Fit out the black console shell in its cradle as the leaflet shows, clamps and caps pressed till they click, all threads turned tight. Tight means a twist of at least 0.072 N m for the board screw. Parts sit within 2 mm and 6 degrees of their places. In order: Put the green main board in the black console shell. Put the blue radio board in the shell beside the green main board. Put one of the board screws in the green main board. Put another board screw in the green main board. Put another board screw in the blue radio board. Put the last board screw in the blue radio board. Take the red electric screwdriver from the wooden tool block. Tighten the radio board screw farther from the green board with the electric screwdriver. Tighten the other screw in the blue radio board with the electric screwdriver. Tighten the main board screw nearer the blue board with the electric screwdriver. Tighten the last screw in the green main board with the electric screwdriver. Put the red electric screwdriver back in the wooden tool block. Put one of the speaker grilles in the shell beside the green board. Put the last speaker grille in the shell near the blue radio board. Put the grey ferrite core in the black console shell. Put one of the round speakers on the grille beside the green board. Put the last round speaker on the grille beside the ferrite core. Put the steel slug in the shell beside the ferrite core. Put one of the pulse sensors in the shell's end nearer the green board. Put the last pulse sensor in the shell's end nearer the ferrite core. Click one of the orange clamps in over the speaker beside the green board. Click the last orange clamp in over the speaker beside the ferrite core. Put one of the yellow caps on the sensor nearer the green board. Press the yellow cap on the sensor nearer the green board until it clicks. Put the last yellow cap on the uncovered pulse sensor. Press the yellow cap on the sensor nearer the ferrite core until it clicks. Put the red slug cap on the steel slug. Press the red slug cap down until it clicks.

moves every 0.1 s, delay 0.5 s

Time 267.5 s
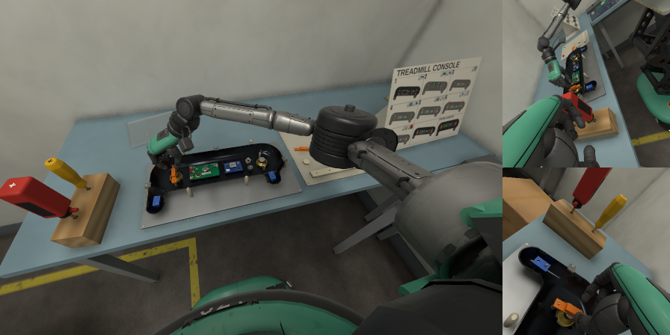C552 R445612342496600501401496484008t515530625i516563625m506543573r490540563l478540558e546558316 L373575278500600500413500451015t517475607i517432608m506457574r490459566l479461559e383517195 E485547

R541500514499518500500
R541501513499518499500
R541500513499518499500
R542500513500518499500
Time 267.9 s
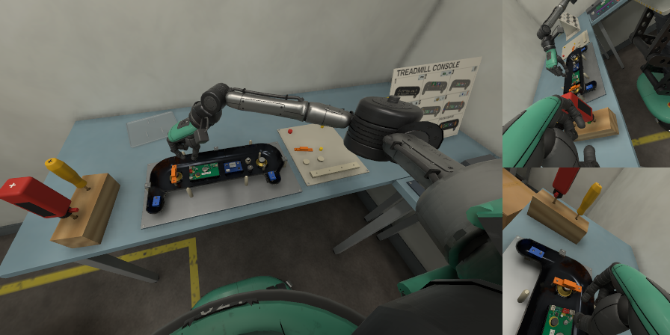C552 R461607347496600501400496509008t515530625i516563625m506543574r490540565l479539559e562554317 L373575278500600500413500451015t517475607i517432608m506457574r490459566l479461559e383517195 E485547

R542500513500518499500
R541500513499518500500
R541500513499518500500e526494487
R541500513499518499500e524493487
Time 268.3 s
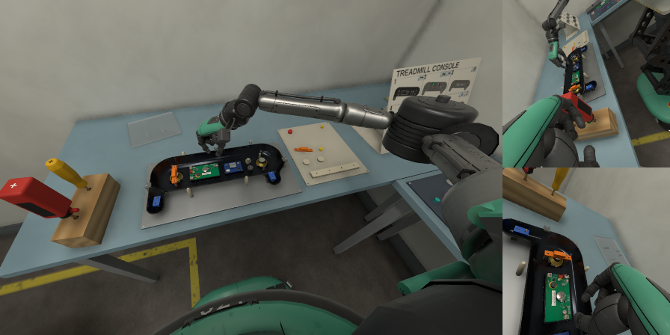C552 R479608352497600501407497535008t515530625i516563625m506543574r490540566l479539560e580552315 L373576279500600500413500451015t517475607i517432608m506457574r490459566l479461559e383517195 E485547

R541500514500518499500e522495486
R541501514500519499500e521495485
R541500513499519499500
R541500513499518499500
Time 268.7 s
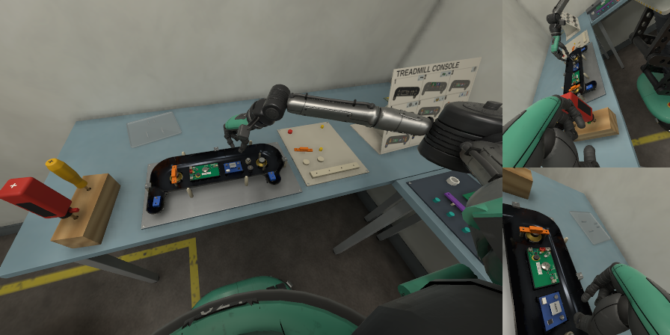C552 R497608358497600501420497560008t515530625i516563625m506543574r490540566l479539560e593551309 L373576279500600500413500451015t517475607i517432608m506457574r490459566l479461559e383517195 E485547

R542500513500518500500
R541500513500518500500
R541500513499518499500
R542500514499518499500
